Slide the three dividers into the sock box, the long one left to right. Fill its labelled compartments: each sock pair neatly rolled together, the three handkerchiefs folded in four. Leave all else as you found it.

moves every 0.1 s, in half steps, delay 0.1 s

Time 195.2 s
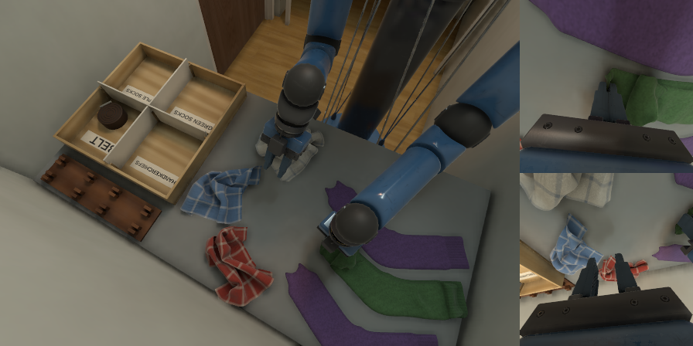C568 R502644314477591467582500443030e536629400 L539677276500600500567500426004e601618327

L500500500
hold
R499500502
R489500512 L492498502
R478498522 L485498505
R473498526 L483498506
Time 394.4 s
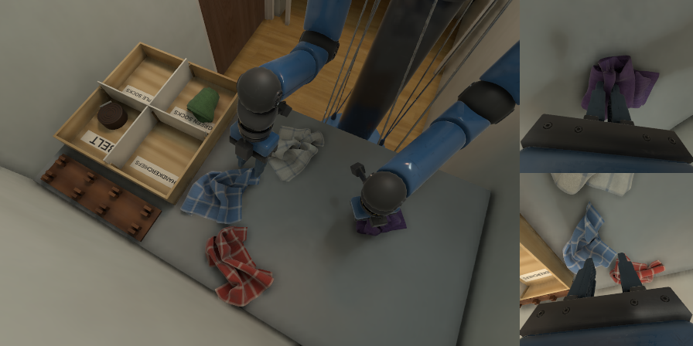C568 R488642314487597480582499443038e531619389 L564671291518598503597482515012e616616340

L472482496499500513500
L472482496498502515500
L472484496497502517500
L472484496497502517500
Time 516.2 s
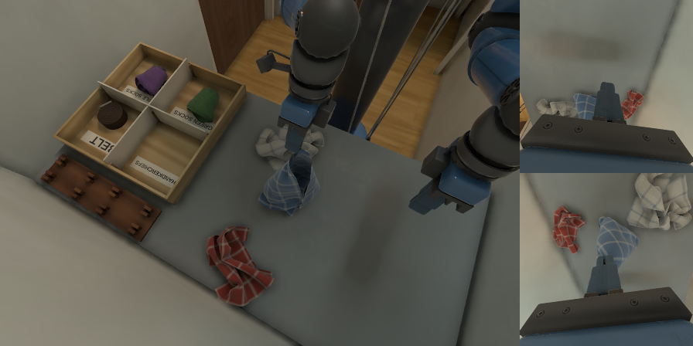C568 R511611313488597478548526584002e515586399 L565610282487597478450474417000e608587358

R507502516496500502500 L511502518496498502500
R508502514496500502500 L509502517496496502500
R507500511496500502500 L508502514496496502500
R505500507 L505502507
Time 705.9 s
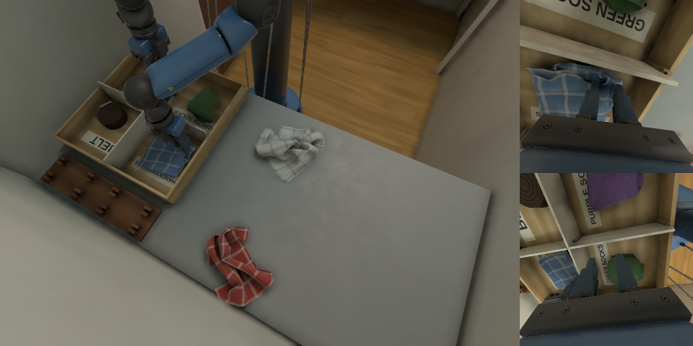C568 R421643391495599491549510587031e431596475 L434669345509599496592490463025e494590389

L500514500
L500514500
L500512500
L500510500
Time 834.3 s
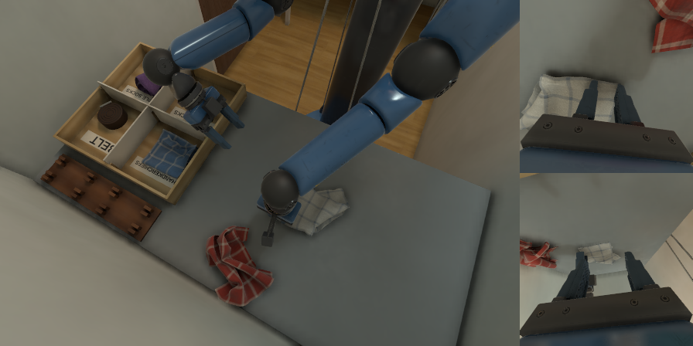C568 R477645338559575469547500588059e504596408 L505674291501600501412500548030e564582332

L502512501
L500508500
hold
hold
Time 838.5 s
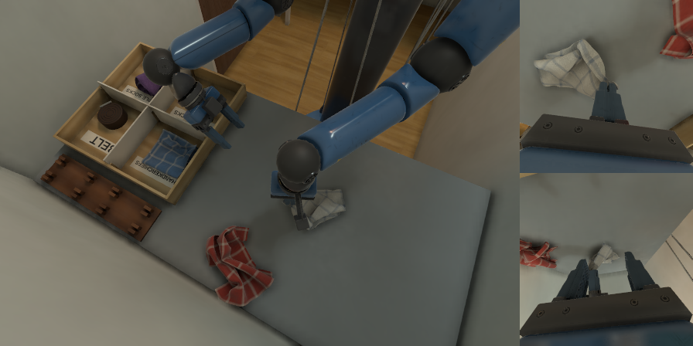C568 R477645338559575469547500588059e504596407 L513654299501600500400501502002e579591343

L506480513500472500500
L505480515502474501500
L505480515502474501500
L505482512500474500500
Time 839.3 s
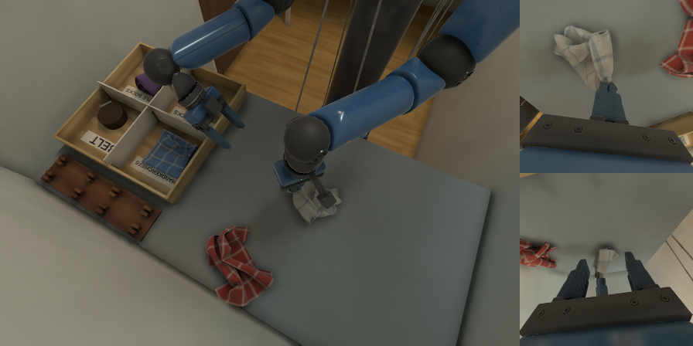C568 R477645338559575469547500588059e504596408 L514646305500600500408500462002e583593347

L500484512500474500500
L499482509499474502500
L499482509499474502500
L498482511500472500500
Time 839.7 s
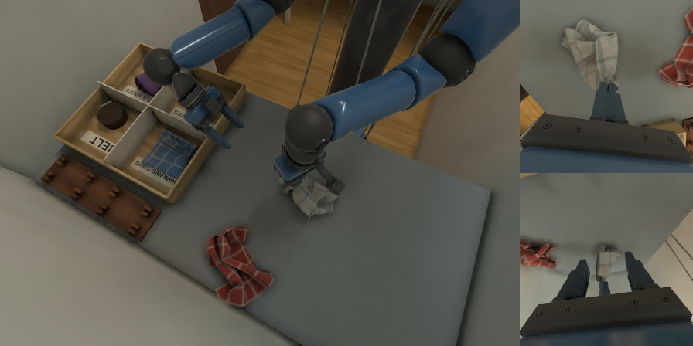C568 R477645338559575469547500588059e504596408 L514642307499600499417499444002e584593348

L497482510500472500500
L495482509499472502500
L497482510499472502500
L495480509499472502500
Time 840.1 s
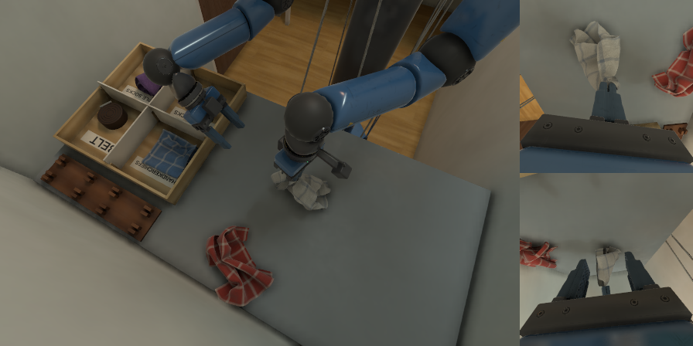C568 R477645338559575469547500588059e504596408 L514638309498600498431498427002e584593348

L495482509499472502500
L493482508497472501500
L494482506497474501500
L495488504499484502500
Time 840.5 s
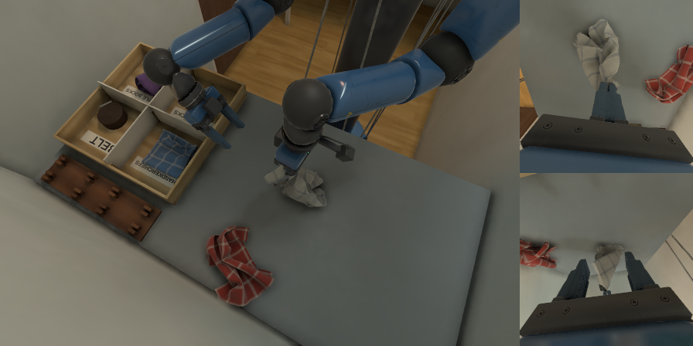C568 R477645338559575469547500588059e504596408 L512634311498600496448496415002e583593349

L499496502
hold
hold
hold
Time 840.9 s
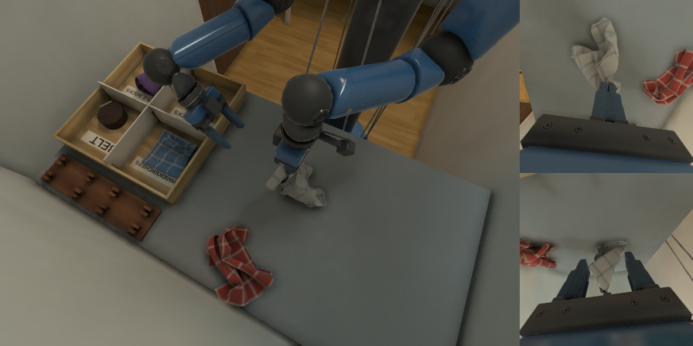C568 R477645338559575469547500588059e504596408 L512634311497600496450495413002e583593349

hold
hold
hold
hold
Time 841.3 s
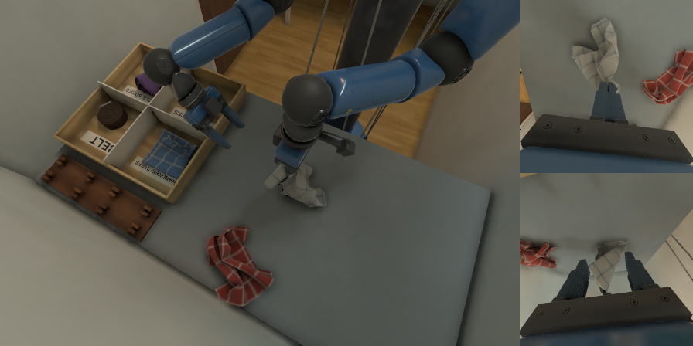C568 R477645338559575469547500588059e504596408 L512634311497600496450496413002e583593349

hold
hold
hold
hold
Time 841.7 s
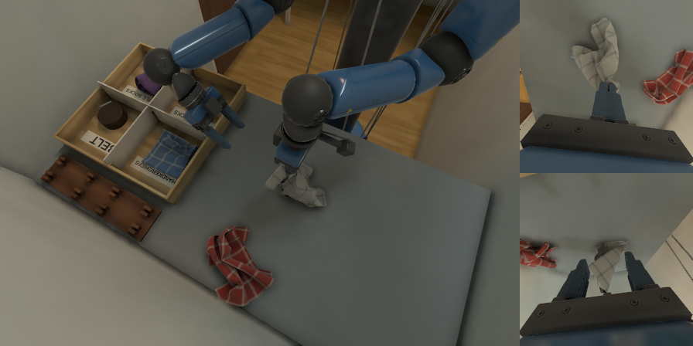C568 R477645338559575469547500588059e504596408 L512634311497600496450496413002e583593349

hold
hold
hold
L495500493500512500500
L488502484500526500500
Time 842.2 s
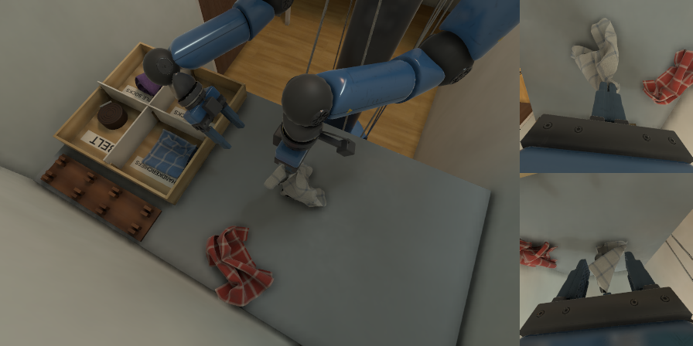C568 R477645338559575469547500588059e504596408 L512634311497600496449496414002e582593349

L485504482500532500500
L487506483500532500500
L487506483500532500500
L487506483500532500500
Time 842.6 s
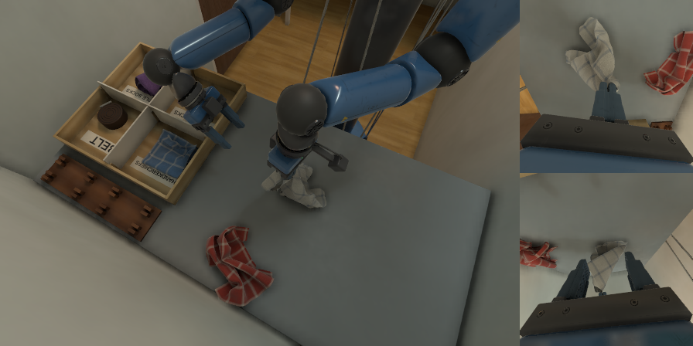C568 R477645338559575469547500588059e504596408 L509635307497600497430496429002e579592346

L487508486500532500500
L487508486500530500500
L487506486499530497500
L489508487499530497500
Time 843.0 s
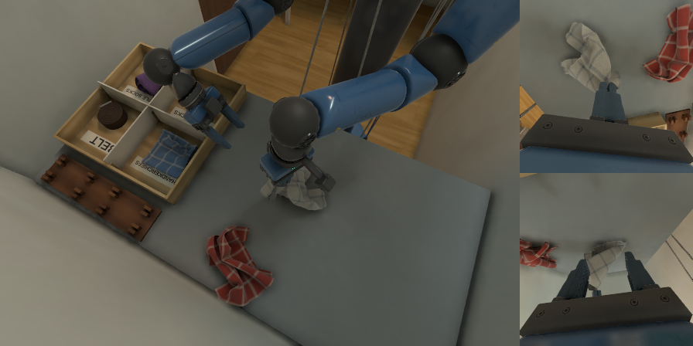C568 R477645338559575469547500588059e504596408 L506637303497600498415497447002e576590344

L489510487501530498500
L489512487501528498500
L491512488500528500500
L491512488500528500500
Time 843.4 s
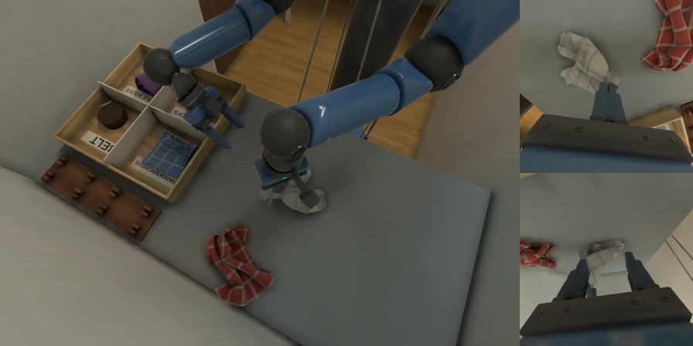C568 R477645338559575469547500588059e504596408 L504640301499600499405498468002e573589341

L490514490501530498500
L490514490501530498500
L490514490500528500500
L492514491498526499500
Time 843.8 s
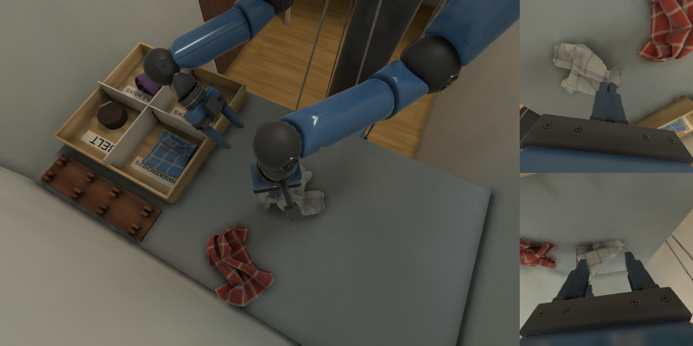C568 R477645338559575469547500588059e504596408 L501643298499600500401499490002e570587339

L494508494498516499500
L498502499500506500500
L500498500
hold
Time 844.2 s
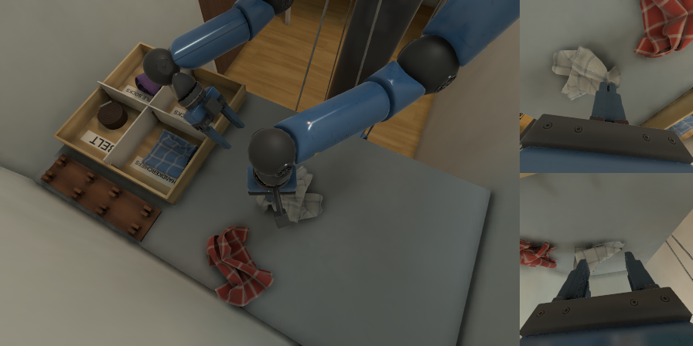C568 R477645338559575469547500588059e504596408 L500644297500600500400500500002e569586338

hold
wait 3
R507494500497508498500 L504486500494498499500
R515490497496518495500 L507472500487498499500
R520488498496522495500 L509466501484498500500
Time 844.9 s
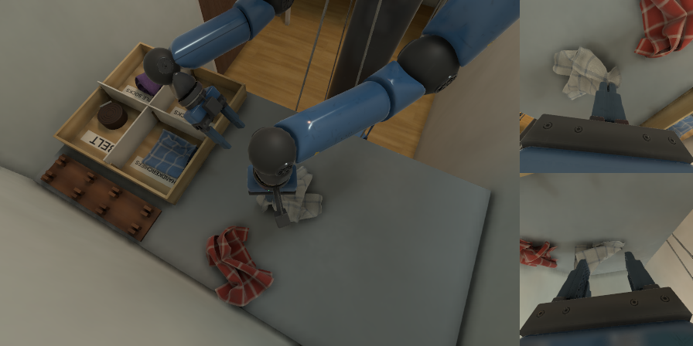C568 R478644338558574465551500586059e506596410 L501642297500600497400500499002e570587340

R520488498496524495500 L509466501484498500500
R518488497496524495500 L507468500484498500500
R516488496496522495500 L507466500485498498500
R518488497496522495500 L507466500485498498500
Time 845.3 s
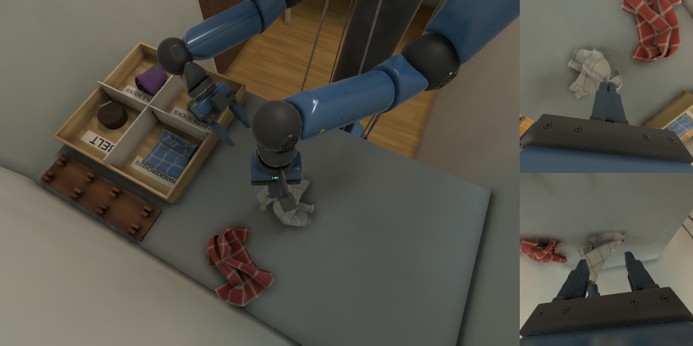C568 R482641337553570453566501575059e513596416 L503635297500599484400500497002e572589343

R518488497496522495500 L505466499484498500500
R520486498494522494500 L507464500482498499500
R522484499494522494500 L507460500480498498500
R522486499493522496500 L507460500480496498500
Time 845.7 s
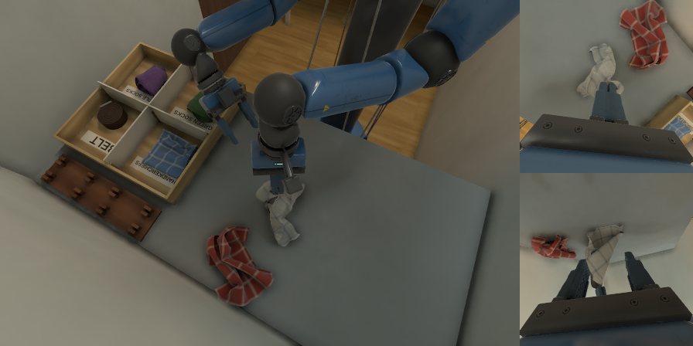C568 R486639336547567442577500563059e521596422 L504627297501596472400500496002e574590346

R523486497493522496500 L506460501479498500500
R523484497493522496500 L507460500478498499500
R523484497493524496500 L507460500479498497500
R522486499491524495500 L507460500480498498500
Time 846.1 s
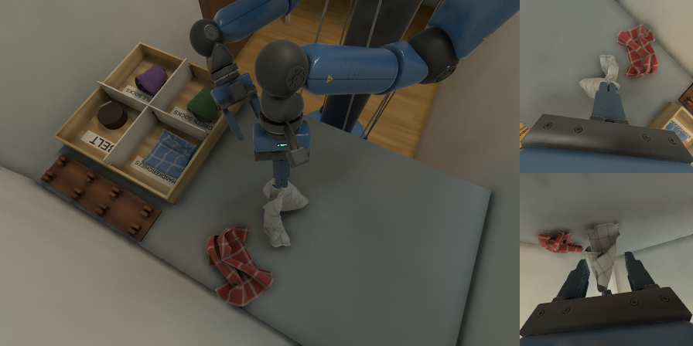C568 R491635336538562432587501549059e529593430 L506618296503590457400500494002e575591349

R522486499491522495500 L504462500480498498500
R520486498492520498500 L504464500482498499500
R520488498494520499500 L504466500484498500500
R519488499494520499500 L503468502485498498500
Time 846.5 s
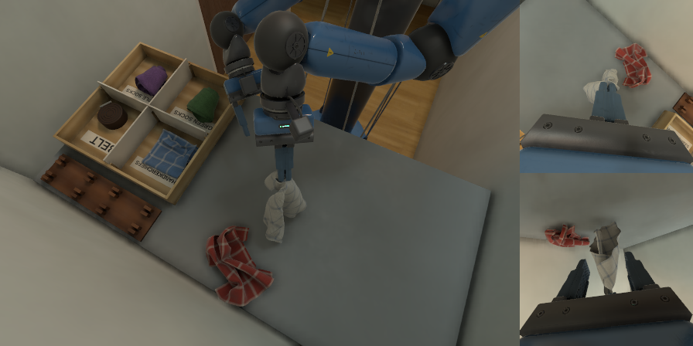C568 R495632335527557423594501534059e535590439 L507610296504583445400500492002e575591351

R519488499492518498500 L503468502485498498500
R519488499492518498500 L504468500485500498500
R519490499494520499500 L504468500485500498500
R519490499494520499500 L503470502485498498500
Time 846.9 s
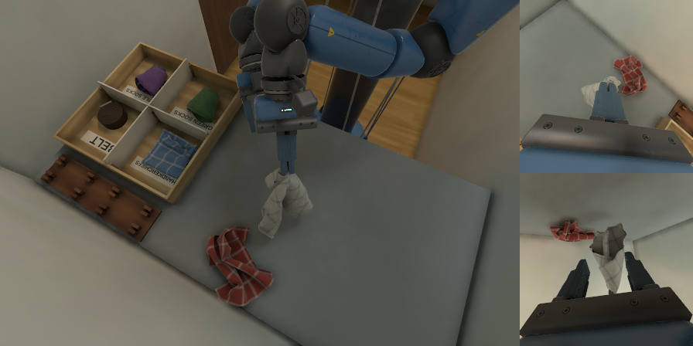C568 R500630335516553417598500520059e535586450 L508603297505576436400500492002e575591353

R518490501494518499500 L502474501487498499500
R511492502496510500500 L500484500491500499500
L500494500
hold
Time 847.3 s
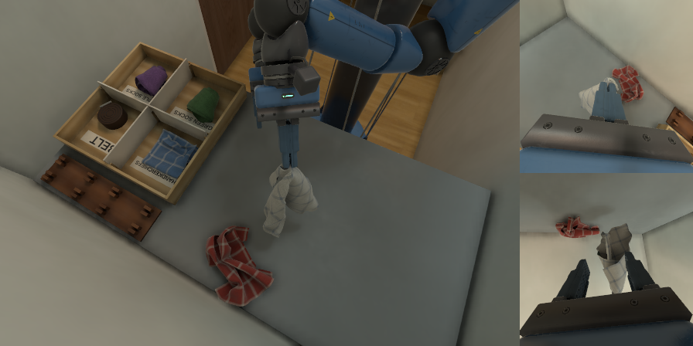C568 R503628335508550414600500509059e531583457 L508598297507571429400500491002e575591354

hold
hold
hold
hold
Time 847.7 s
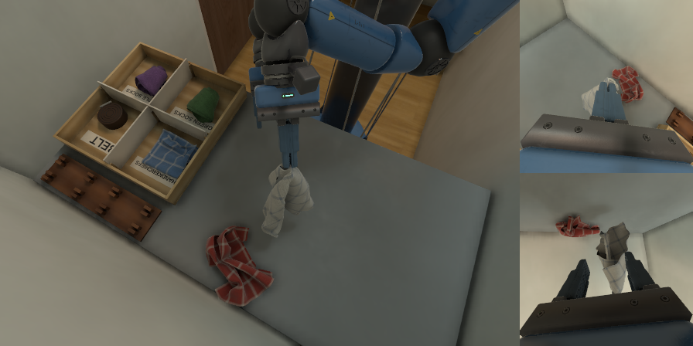C568 R503628335508550414600500510059e531583457 L508598297506571430400500491002e575591354

hold
hold
hold
hold
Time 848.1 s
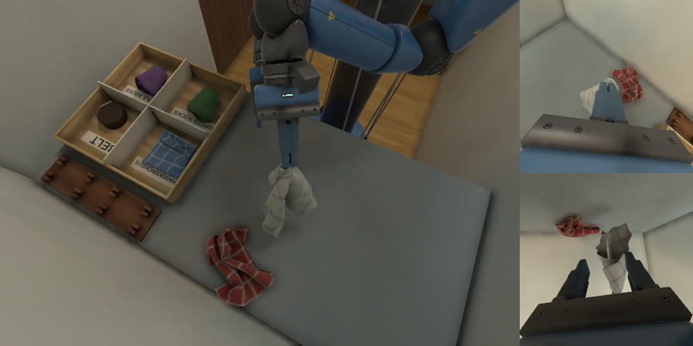C568 R502628335508550414600500510059e531583457 L508598297506571430400500491002e575591354

hold
hold
hold
hold
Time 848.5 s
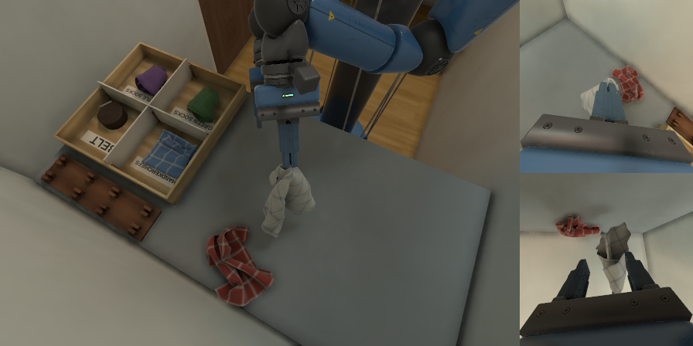C568 R502628335508550414600500510059e531583457 L508598297506571430400500491002e575591354

hold
hold
R493510512504502500500 L505506515504500500500
R486520524509502501500 L511512529509500501500
R483524529512500500500 L511516532511500502500
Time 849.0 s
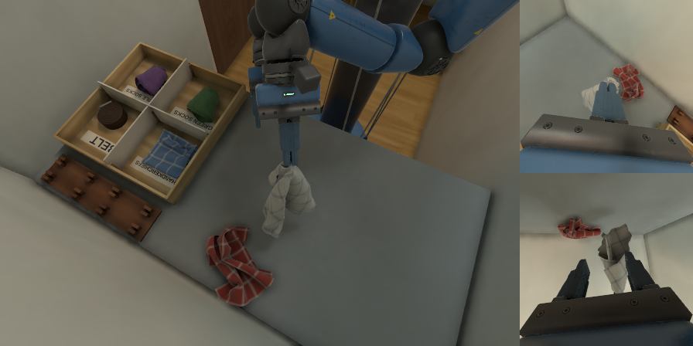C568 R501630337507553415600500509059e534583456 L509600300506573432400500491002e576592354

R484522528513500501500 L513518529511500502500
R486522524513500501500 L514520524511500502500
R488522521513500501497 L512522523512500500500
R487522518513500501500 L511524520516500500500
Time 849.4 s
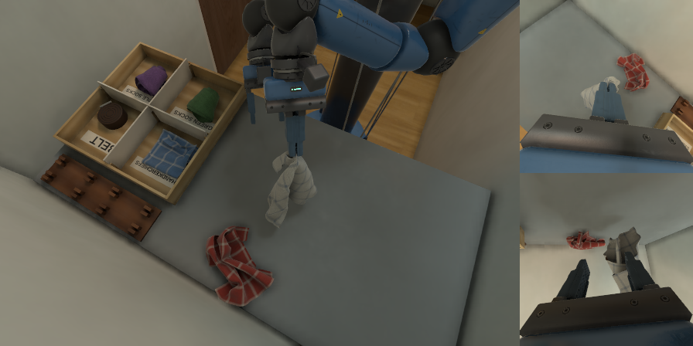C568 R498635343507561421600500509059e539583453 L512604306506578438400500491002e579593355

R486520517515500502494 L512526519518500501500
R487520518515502502500 L515528518518500501500
R488518516515502502496 L519530515518500501500
R493518512515500502500 L519530511520500502500
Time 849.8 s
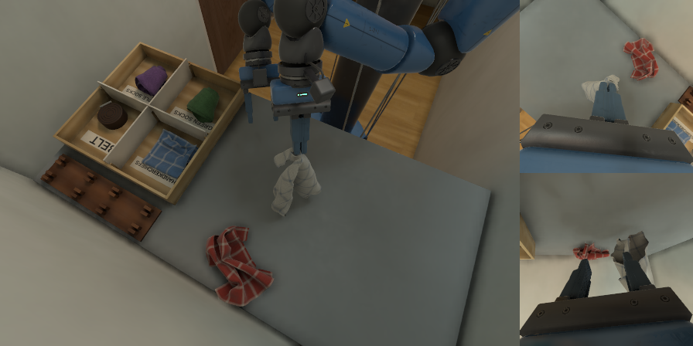C568 R495640347506569428600500508049e540583451 L515610310505586449400500491002e583594355

R495516509515500502497 L519530504519500504500
R499514506518502501500 L521532496520500502500
R502512504518502501497 L528534488521500500500
R506512501518502501500 L539532481520500502500
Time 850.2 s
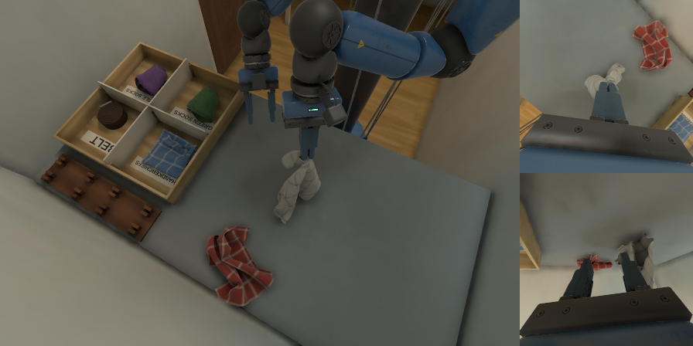C568 R495643348505578437600500508044e536585451 L520617309504593463400500491002e588595354

R508510498518504501496 L548532477520500502500
R511508497518504501500 L552534474521500503500
R513510498518502501500 L552534474520500502500
R512510495516504500500 L549534475516498500500
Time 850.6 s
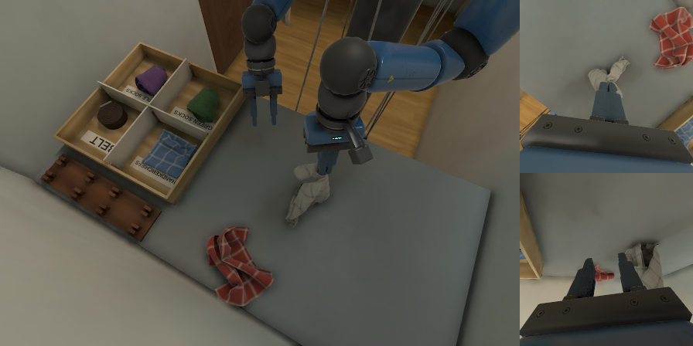C568 R497645348503586448600500505040e528587451 L531625304501598478400499491002e595596354

R512510495513506501500 L546534476514496499500
R511508493512504500500 L545534475513496501500
R513508489512504500497 L545536475512496503500
R514508487512506500500 L543536474512496503500
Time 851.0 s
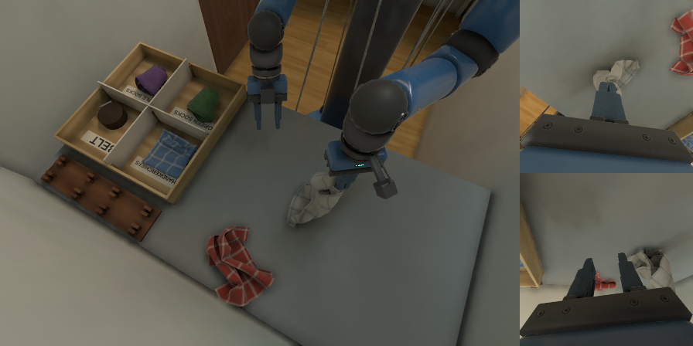C568 R499647346501590457600500501040e521589448 L541633298501599489401500488002e599596355

R514508487512506500495 L543536474513498501500
R514508487512506500500 L545536475513498501500
R514506487512506500500 L545538475512496500500
R515506486510506499500 L545538475507496500500
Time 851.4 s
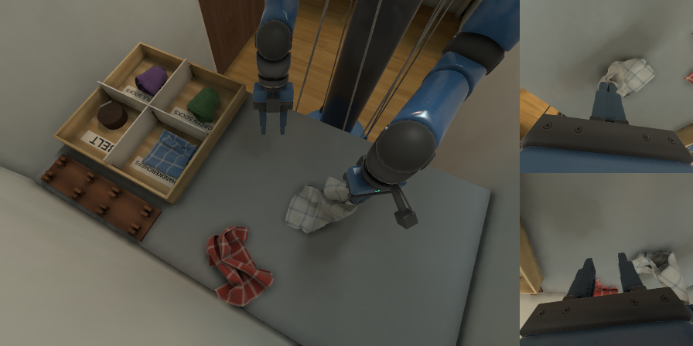C568 R503649343499594465600500496040e515592443 L551641293500600499401500486002e600596354

R517506487509506501500 L545536475502496501500
R519504488509506501500 L546538476500496500500
R518506489510506499500 L546540476498496499500
R517506487508506498500 L545540475498496499500
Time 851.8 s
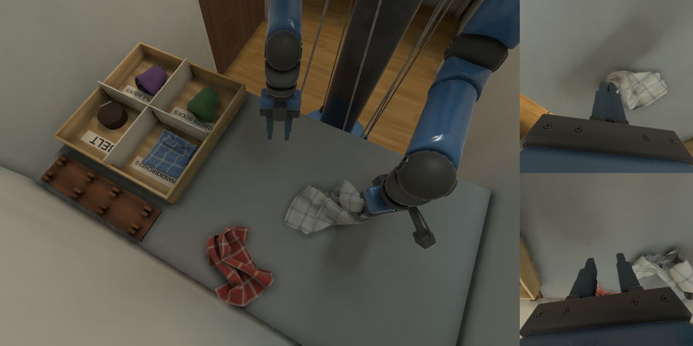C568 R506651341497596472600500491035e512594437 L561650287500600501401500483002e602596355

R518504485508506498497 L543538474498494499500
R520504486510506499500 L541536473
R521504484510508499500 L542538476500496500500
R521506484510508499500 L542538476500494500500
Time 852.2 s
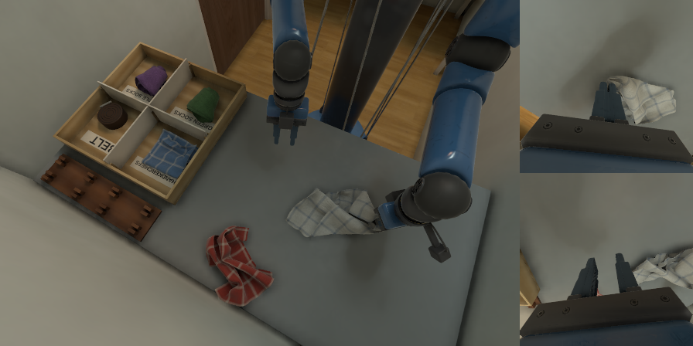C568 R511652337497598479599500486032e511595430 L570659281500600501402500479002e602596354

R523506484508506498500 L542536476
R524506482508506498500 L541536477498496499500
R525508480508508498500 L540536479498494499500
R524508482510508499500 L538532478
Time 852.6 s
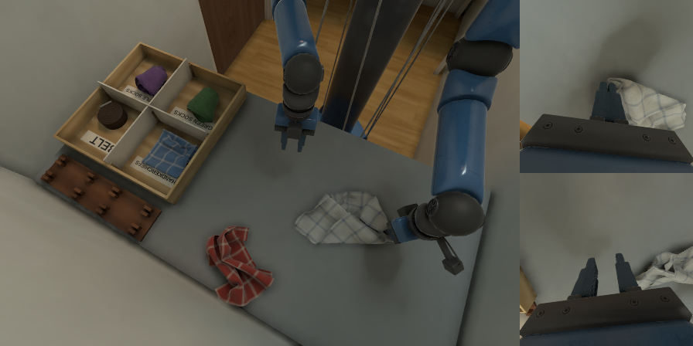C568 R516654333497599485598500481032e510596421 L579667276500600500403500475002e602596352

R523506484510508499500 L535524479500496500500
R523506484506506497500 L533518482
R521506487504504498500 L531514483
R520506489505504499500 L528512484
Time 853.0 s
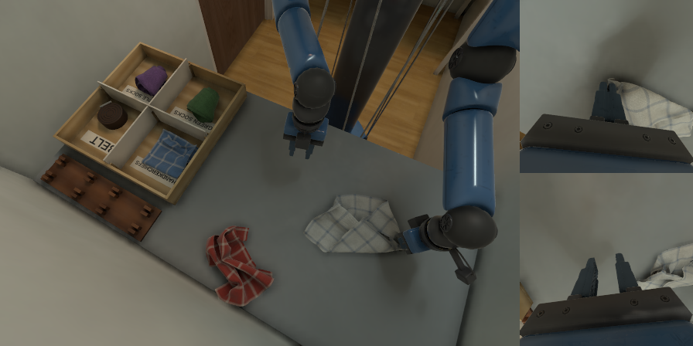C568 R521655330498600491597500476032e511597414 L587672272500600501403500474002e602596348

R520506489505504499500 L527510486
R519508490503504499500 L524508486
R517506491503504499500 L521504487
R510504494 L514500492
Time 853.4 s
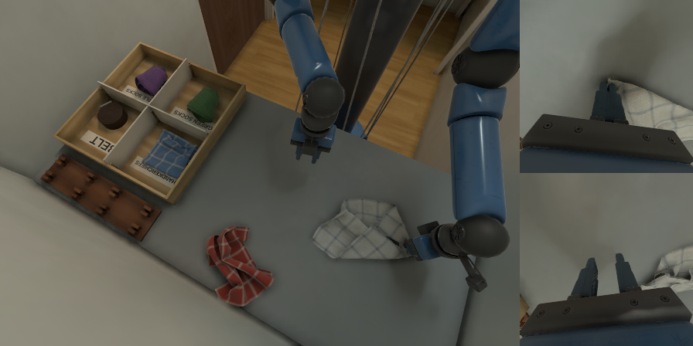C568 R525657327498600494596501473032e512596409 L592674269500600500403500474002e603595345

hold
hold
R499498502
R500498500 L500500500498500499500
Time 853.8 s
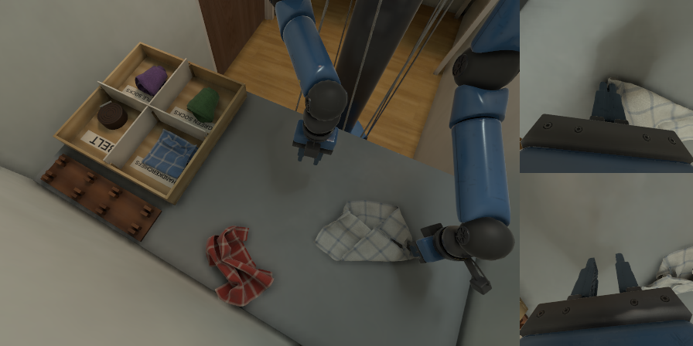C568 R526657327498600495596500473032e512596409 L593674268500600500403500474002e603595345

R507500495 L507500495496500495500
R517500491 L516500493494500490500
R519498490501500498500 L519500490494500487500
R519498490 L518498489492502486500
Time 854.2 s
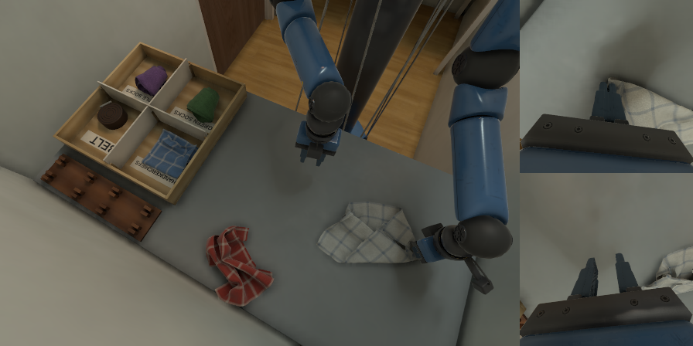C568 R528657326498600495596500473032e512596407 L596674267506600496404505474002e603595346

R519500490 L518498489492502486500
R519500490 L520498489493500489500
R519500490 L520500489493500489500
R520500489 L520500489492500486500
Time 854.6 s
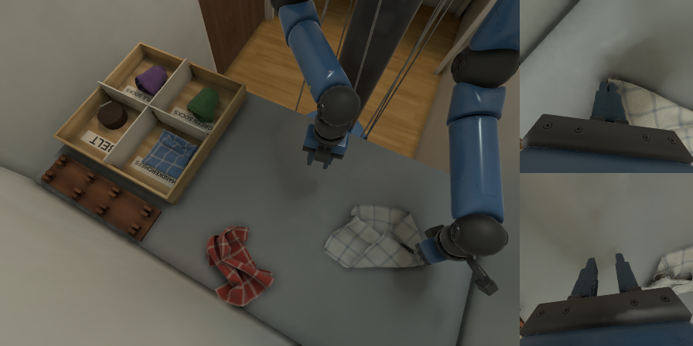C568 R533657323499600495596500473032e514596404 L600674264515598491404513474002e602595346

R519498488 L520500489492502486500
R519498488 L520498489494502487500
R519500490 L520498489494502487500
R520500489 L519500488494502487500
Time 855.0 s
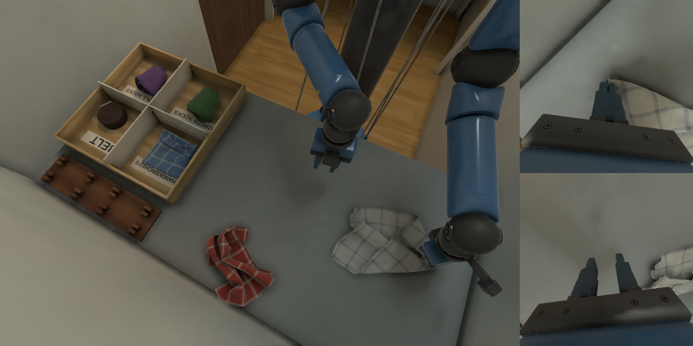C568 R537657321499600495596500472032e515595400 L604674262525596485406521475002e602595347

R520498489 L520500489493502489500
R519500490 L521500487491504488500
R519500488 L523500488492504486500
R518498489 L520500489494502487500
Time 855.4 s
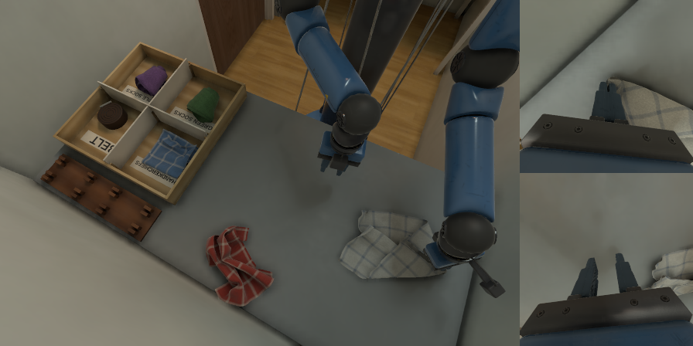C568 R541657318499600495596500472032e517595397 L609674259534592479407528475002e602595347

R512498495 L511500493
R504500498
hold
hold
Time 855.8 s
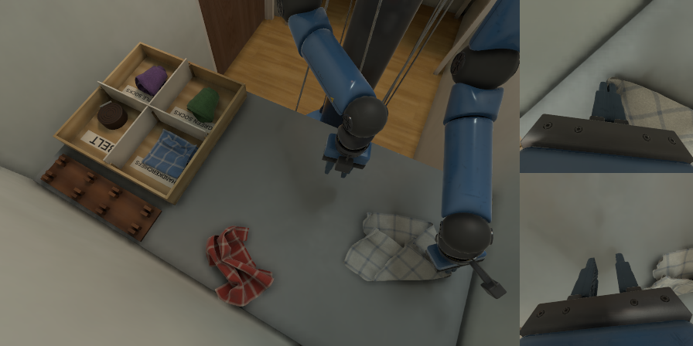C568 R543657317499600495596500473032e517595396 L610674258536590478408531475002e602595346

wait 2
R496500502 L496500502 B500502500
R490500506 L492500507 B500505500
R486500508 L488500509 B500508500
R485500510 L485500510 B500510500
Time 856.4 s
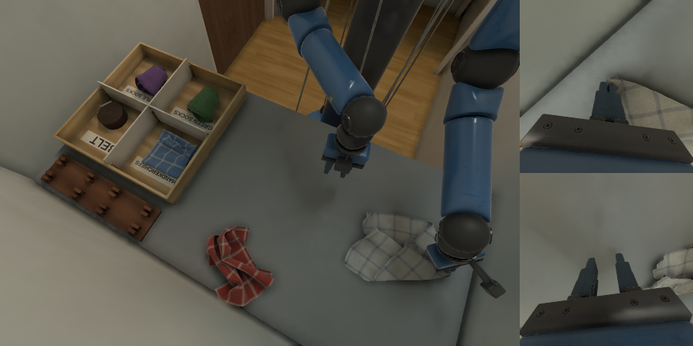C568 R542657318499600495596500472032e518595396 L610674259536590478408531475002e604596346

R481500512 L481502510500500500500 B500512500
R479498513 L479502513 B500514500
R476498514 L478500515 B500514500
R476500514 L476500514 B500514499
